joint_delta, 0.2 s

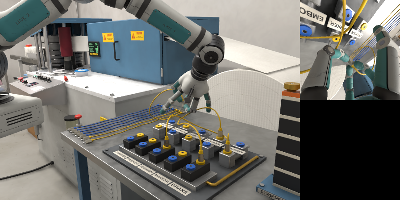R joints 53 49 74 36 74 -116, 537 -394 931, 33 50 -80, 56 58 59, 20, tips 0 -17 133, 89 -29 145, 12 14 133, -12 14 133, -92 -29 145. Torso joints 654. Base. Camera -289 -756 1189, 82 50 -26, 51 -86 -3

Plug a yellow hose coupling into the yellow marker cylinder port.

R499525499505480486486t500505496i500500500m494496496r506495496l500500500 B500500500
